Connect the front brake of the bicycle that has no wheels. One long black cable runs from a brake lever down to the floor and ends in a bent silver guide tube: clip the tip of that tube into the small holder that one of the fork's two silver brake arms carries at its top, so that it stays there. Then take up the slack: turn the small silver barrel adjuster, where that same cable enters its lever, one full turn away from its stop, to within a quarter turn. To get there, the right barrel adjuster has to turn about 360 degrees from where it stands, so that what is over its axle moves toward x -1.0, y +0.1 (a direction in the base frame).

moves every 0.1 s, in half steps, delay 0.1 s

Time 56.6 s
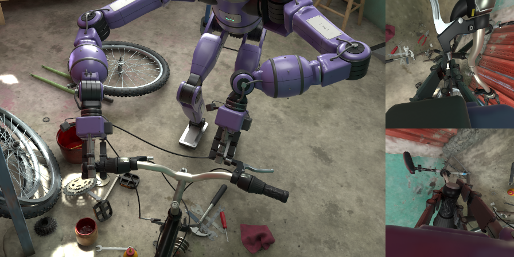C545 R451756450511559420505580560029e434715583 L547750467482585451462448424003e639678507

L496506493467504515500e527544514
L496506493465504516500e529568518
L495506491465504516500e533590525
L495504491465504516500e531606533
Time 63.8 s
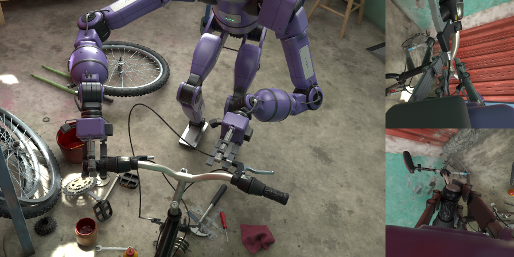C545 R451756449511559420505580560022e434715583 L546751465459516410489401488027e641762563

L500498504535500484500
L500496504535502484500
L500496504535502484500e485462432
L499494505535502484500
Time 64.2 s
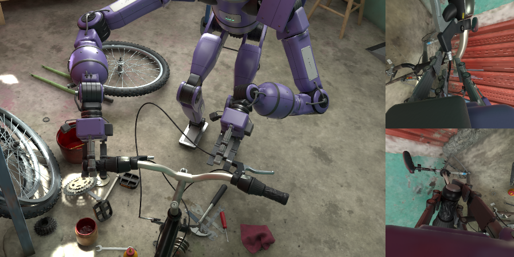C545 R451757449511559420505580560022e434715583 L547752465465546418477411460028e641755548

L500494507535500484500
L500492507535502484500
L499490505535502484500e465462441
L499490505535502484500e471452438
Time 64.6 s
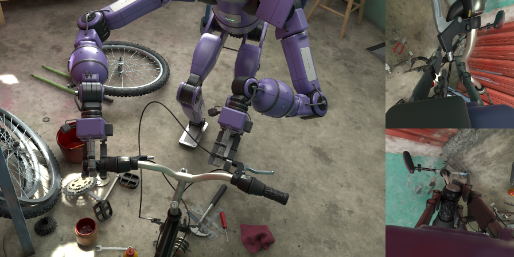C545 R451757449511559420505580560022e434715583 L547752466473568432468427439028e635748536

L500488507536502486500e467456445
L500488507536502486500e460464452
L498486508534502487500e456466457
L498486508534502487500e462458455
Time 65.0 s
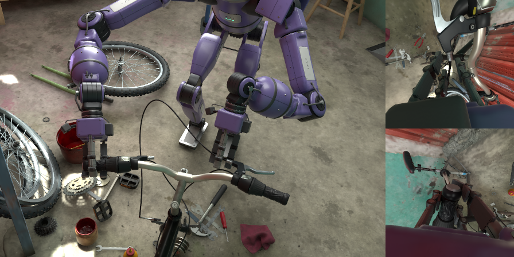C545 R451756449511559420505580560022e434715583 L547753466484586451461449423028e628740524

L497486506536502486500e468446454
L497484506537502488500e471442455
L497482506535502489500e471442459
L497482506535504489500e469444463
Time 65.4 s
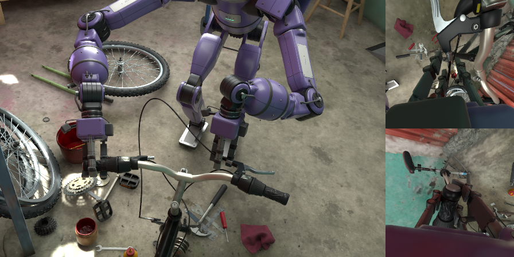C545 R451756449511559420505580560022e434715583 L547753466496597474459475412028e620730515

L497482506537504488500e466444467
L497482506537502488500e463446469
L496484505535500489500e464440470
L494494501535500489500e465434472
